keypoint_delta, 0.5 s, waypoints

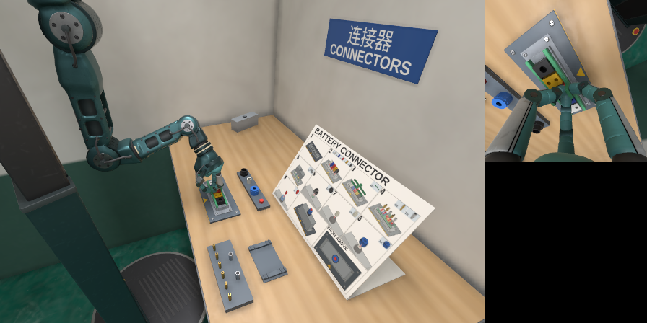R -119 576 675, 2 100 6, -76 -2 65, 1, tips 0 -6 151, 12 7 152, -6 3 151. Base. Camera 1432, -1 56 83, 100 2 0

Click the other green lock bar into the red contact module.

R499514500521501484480499518t500523484i468482474m529483474 B500500500
